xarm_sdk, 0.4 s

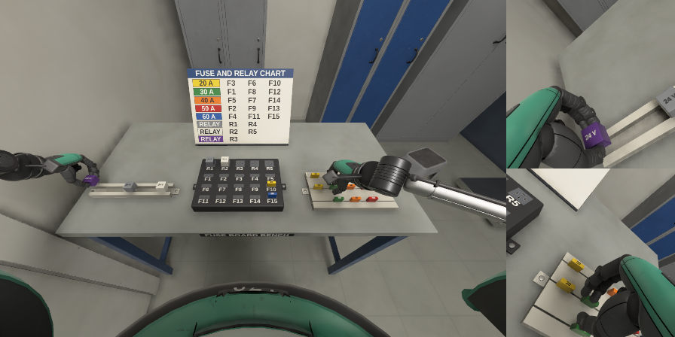R 405 -254 87, 1 -3 -100, 100 0 1, 19, tips 15 30 124, 24 64 125, 6 64 126, -10 41 65, -22 39 59. L 438 542 79, 0 1 -100, -100 0 0, 23, tips 15 -28 124, 24 -66 125, 6 -66 125, -10 -41 63, -21 -40 57. Base. Head 0 49. Camera 90 0 556, 64 0 -77, 0 -100 0
right.set_servo_cartesian([404.8, -253.8, 86.5, 179.3, 1.7, 89.9])
right.set_gripper_position(165)
right.move_thumb(14.7, 29.9, 124.1)
right.move_index(23.8, 63.6, 125.1)
right.move_middle(6.1, 63.5, 125.5)
right.move_ring(-9.7, 40.5, 65.3)
right.move_little(-21.7, 39.1, 59.3)
left.set_servo_cartesian([437.7, 541.5, 78.7, -180.0, 0.7, -90.2])
left.set_gripper_position(208)
left.move_thumb(14.9, -27.5, 124.2)
left.move_index(23.7, -65.9, 125.2)
left.move_middle(6.5, -66.2, 125.2)
left.move_ring(-10.2, -40.6, 62.5)
left.move_little(-21.1, -39.9, 56.6)
base.move(0.0, 0.0, 0.0)
head.move(0.0, 48.8)

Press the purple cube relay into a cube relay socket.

right.set_servo_cartesian([391.7, -328.2, 70.6, 179.3, 1.2, 89.3])
right.set_gripper_position(164)
right.move_thumb(14.8, 30.4, 124.2)
right.move_index(23.8, 63.1, 125.0)
right.move_middle(5.5, 62.9, 125.5)
right.move_ring(-9.8, 40.5, 65.5)
right.move_little(-21.5, 39.7, 59.0)
left.set_servo_cartesian([452.0, 476.7, 117.6, -180.1, 0.6, -90.3])
left.set_gripper_position(78)
left.move_thumb(15.9, -41.1, 120.7)
left.move_index(22.8, -59.6, 123.5)
left.move_middle(6.3, -60.5, 123.1)
left.move_ring(-10.1, -41.6, 58.2)
left.move_little(-21.0, -39.9, 53.4)
base.move(0.1, -0.1, 0.0)
